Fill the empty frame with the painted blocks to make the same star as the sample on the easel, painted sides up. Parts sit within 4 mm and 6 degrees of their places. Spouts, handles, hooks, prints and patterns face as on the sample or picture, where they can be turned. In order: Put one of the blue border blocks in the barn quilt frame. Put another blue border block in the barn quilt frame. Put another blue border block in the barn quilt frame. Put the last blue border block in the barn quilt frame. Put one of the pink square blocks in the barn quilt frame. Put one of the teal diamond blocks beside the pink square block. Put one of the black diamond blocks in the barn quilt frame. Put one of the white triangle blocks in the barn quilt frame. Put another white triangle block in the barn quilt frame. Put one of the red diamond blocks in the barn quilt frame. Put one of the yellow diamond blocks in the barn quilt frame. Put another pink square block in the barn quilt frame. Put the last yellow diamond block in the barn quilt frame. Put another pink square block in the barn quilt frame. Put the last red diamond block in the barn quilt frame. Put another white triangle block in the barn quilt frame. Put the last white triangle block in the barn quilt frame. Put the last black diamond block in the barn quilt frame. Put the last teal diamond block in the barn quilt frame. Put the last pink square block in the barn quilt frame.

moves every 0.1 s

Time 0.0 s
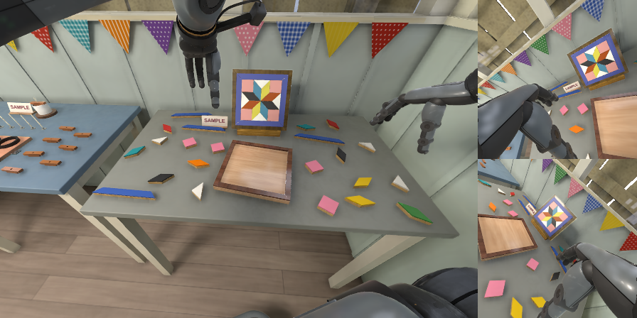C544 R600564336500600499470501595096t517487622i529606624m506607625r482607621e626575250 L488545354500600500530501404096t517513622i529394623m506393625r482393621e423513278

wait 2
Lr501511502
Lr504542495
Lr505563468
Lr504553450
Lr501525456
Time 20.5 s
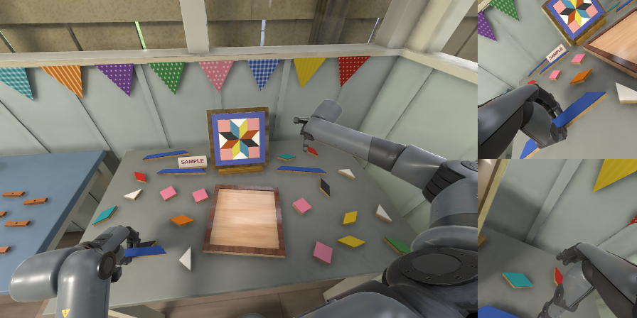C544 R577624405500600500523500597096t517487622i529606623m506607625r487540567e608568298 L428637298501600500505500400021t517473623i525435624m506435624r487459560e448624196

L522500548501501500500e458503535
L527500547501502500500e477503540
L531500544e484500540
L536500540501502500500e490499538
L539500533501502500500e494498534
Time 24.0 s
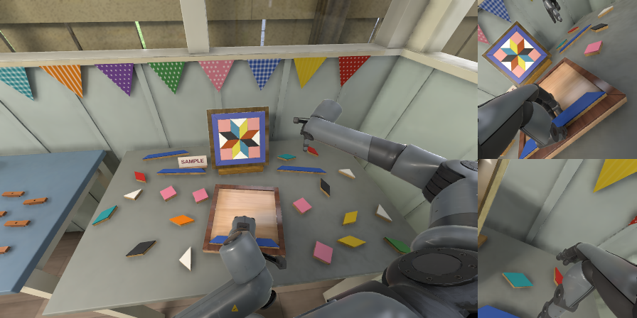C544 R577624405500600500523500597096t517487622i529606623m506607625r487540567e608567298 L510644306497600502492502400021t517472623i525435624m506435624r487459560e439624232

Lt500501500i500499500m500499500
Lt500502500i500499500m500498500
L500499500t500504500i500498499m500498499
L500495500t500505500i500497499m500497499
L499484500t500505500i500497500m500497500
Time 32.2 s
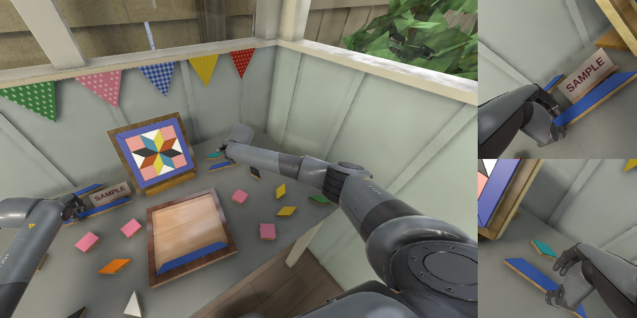C544 R493645399501600500464501593039t517519623i526574624m506574624r487541566e568585315 L360649332500600501546501411020t517471623i525434625m506434624r487460561e398605223

L504500489
L505500486r500499498
L505500486
L504500489
L503500492r500499499
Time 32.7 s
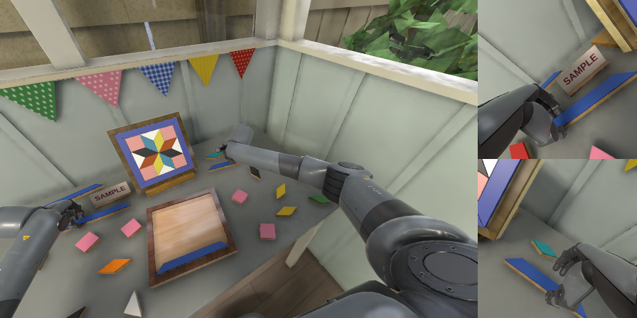C544 R493645399501600500464501593039t517519623i526574624m506574624r487541566e568585315 L362649325500600501546501411020t517471623i525434625m506434624r487459558e399606217

hold
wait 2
Lt500497500i500502500m500502500
Lt500499500i500499500m500500501
Lt500501500m500499500
L502499501t500502500i500498500m500498500
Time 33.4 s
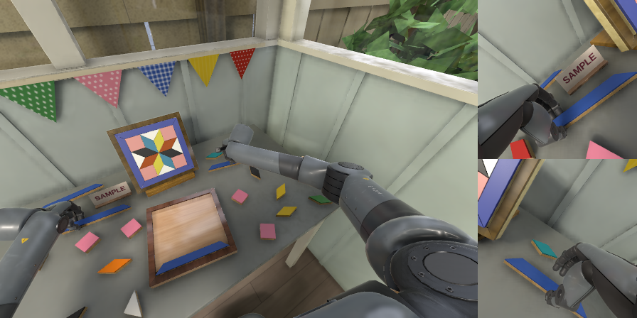C544 R493645399501600500464500593039t517519623i526574624m506574624r487541566e568585315 L363649324500600501546501411022t516472624i525433625m506433625r487458557e399606215

L509492505t500502500i500498500m500497499
L517485509t500503500i500497500m500497500
L524486512t500508500i501493500m500493500r500501504
L528491514m500495500r500501505
L522495512m500496500r500502506
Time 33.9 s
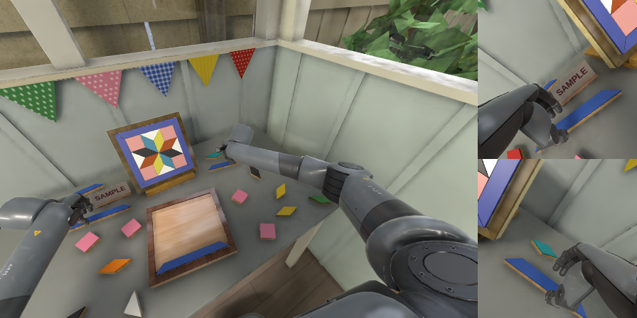C544 R493645399501600500464501593039t517519623i526574624m506574624r487541566e568585315 L371644329500600501546501411033t516477624i526428625m506428624r487459559e400607219

L514498508r500501505
L506499503r500500504
Lr500500503
hold
L500500500r500500501
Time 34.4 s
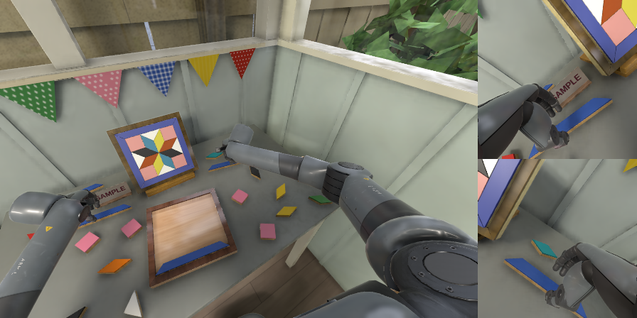C544 R493645399501600500464500593039t517519623i526574624m506574624r487541566e568585315 L376643331500600501546501411039t516481624i526425625m506426624r487460566e401608220

L500502500t501496500i500503500m500502501
L501509501t501491500i499509500m500508501
L501516501t500488500i499512500m500512500
L500515500500500499500t500498500i500501500m500501500
L500509500t500495499i500502499m500502499r500500498
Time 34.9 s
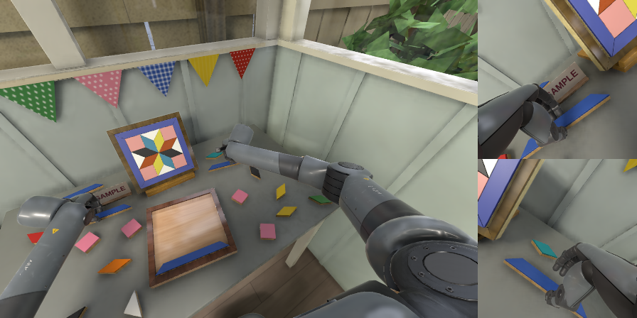C544 R493645399501600500464501593039t517519623i526574624m506574624r487541566e568585315 L376649332501600501546501411023t517473624i525433625m506433625r487460567e402609220

L500505499t500501500i500502500m500505500r500500501
L500501500t500496499i500505499m500505499r500500499
Lt500496499r500500498
Lt501494499
Lr500500497
Lr500500497
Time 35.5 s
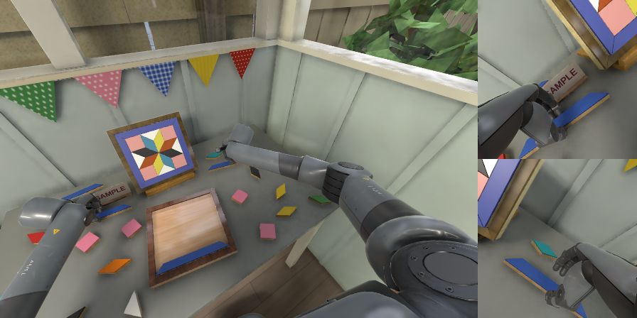C544 R493645399501600500464501593039t517519623i526574624m506574624r487541566e568585315 L376649332501600501546501411020t517472624i525435624m506435625r487460564e403609220

Li500503500
hold
Lr500499499
hold
L500498500
L501489499500501500500
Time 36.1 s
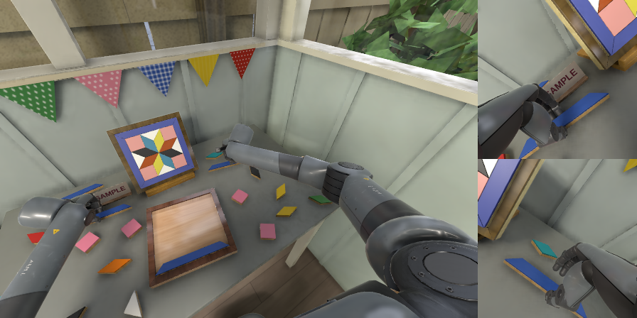C544 R493645399501600500464501593039t517519623i526574624m506574624r487541566e568585315 L377649332501600501546501411020t517472624i525435625m506435625r487459561e403609220

L502478498500503500500
L507471494500508500500
L513471490500514500500
L516481487500517500500
L517491487500519500500
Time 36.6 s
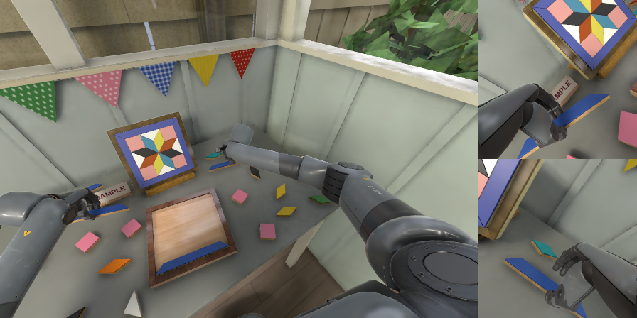C544 R493645399501600500464501593039t517519623i526574624m506574624r487541566e568585315 L382637327500600501525501403020t517472624i525435625m506435625r487459561e398605216

L517498487500519500500
L517499487500519499500
L517500487499518499500
L517500487499518499500
L516499488500519500500e492489489
